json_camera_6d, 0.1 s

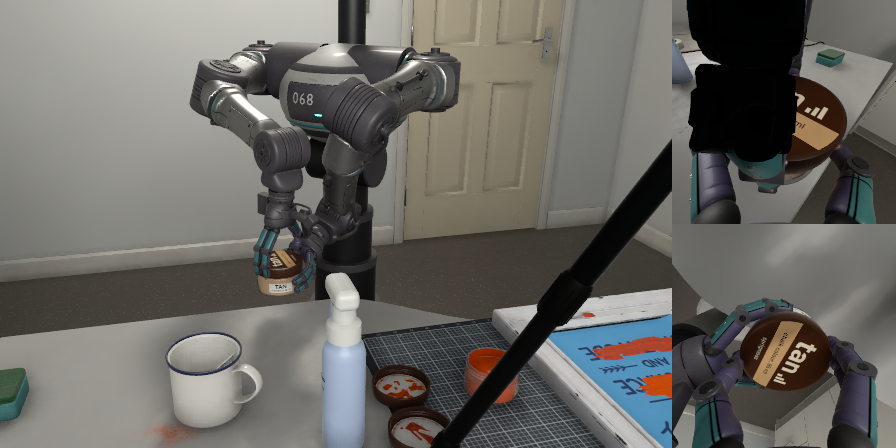R -83 55 896, -5 92 38, -60 28 -75, 64, tips 0 -37 97, 8 38 98, -8 39 97. L -87 82 910, -53 59 -61, -83 -19 53, 58, tips 0 33 97, 8 -36 97, -8 -37 98. Camera 1219, 0 -93 -36
{"right": {"position": [-0.083, 0.055, 0.896], "rotation": [0.795, 0.266, -0.545, -0.605, 0.280, -0.745], "gripper": 0.064, "thumb": [0.000, -0.037, 0.097], "index": [0.008, 0.038, 0.098], "middle": [-0.008, 0.039, 0.097]}, "left": {"position": [-0.087, 0.082, 0.910], "rotation": [-0.191, -0.786, -0.588, -0.828, -0.193, 0.527], "gripper": 0.058, "thumb": [0.000, 0.033, 0.097], "index": [0.008, -0.036, 0.097], "middle": [-0.008, -0.037, 0.098]}}

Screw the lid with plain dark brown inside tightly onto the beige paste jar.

{"right": {"position": [-0.085, 0.056, 0.895], "rotation": [0.427, 0.367, -0.827, -0.904, 0.155, -0.398], "gripper": 0.049, "thumb": [0.000, 0.003, 0.085], "index": [0.008, 0.007, 0.093], "middle": [-0.008, 0.006, 0.093]}, "left": {"position": [-0.086, 0.081, 0.910], "rotation": [-0.191, -0.785, -0.589, -0.829, -0.193, 0.525], "gripper": 0.044, "thumb": [0.000, -0.002, 0.086], "index": [0.008, -0.006, 0.092], "middle": [-0.008, -0.007, 0.093]}}
